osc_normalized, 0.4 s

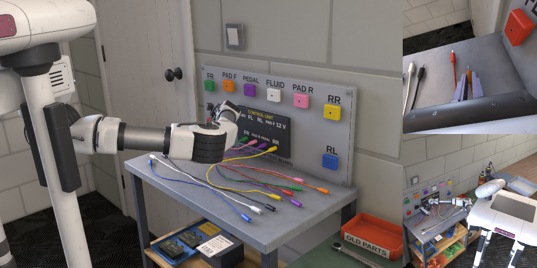R 828 -33 22, 25 66 -70, 93 -36 -1, 11. Camera -344 -784 572, 79 51 -34, 52 -85 -7

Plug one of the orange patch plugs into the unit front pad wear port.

[-0.108, 0.006, 0.357, -0.004, 0.001, -0.340, 1.00]
